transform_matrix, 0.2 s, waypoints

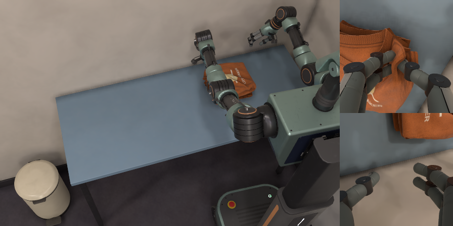R 699 -84 188, 19 35 -92, -6 94 34, 49, tips 0 -34 146, 12 33 147, -12 33 147. L 649 170 92, -7 -19 -98, 99 14 -9, 2, tips 0 9 145, 12 -9 147, -12 -10 148. Base. Camera -533 661 1616, 53 -13 -84, -22 -97 1
right matrix: -0.980 -0.063 0.190 0.699 0.008 0.937 0.350 -0.084 -0.200 0.345 -0.917 0.188; gripper: 0.049; thumb: 0.000 -0.034 0.146; index: 0.012 0.033 0.147; middle: -0.012 0.033 0.147
left matrix: -0.158 0.985 -0.066 0.649 0.972 0.143 -0.188 0.170 -0.176 -0.094 -0.980 0.092; gripper: 0.002; thumb: 0.000 0.009 0.145; index: 0.012 -0.009 0.147; middle: -0.012 -0.010 0.148
base: 0.000 0.000 0.000

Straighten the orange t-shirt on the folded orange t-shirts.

right matrix: -0.980 -0.062 0.188 0.698 0.008 0.936 0.351 -0.084 -0.198 0.345 -0.917 0.188; gripper: 0.050
left matrix: -0.158 0.985 -0.066 0.648 0.972 0.144 -0.187 0.170 -0.175 -0.094 -0.980 0.099; gripper: 0.000; thumb: 0.000 -0.015 0.132; index: 0.012 0.012 0.138; middle: -0.012 0.012 0.137
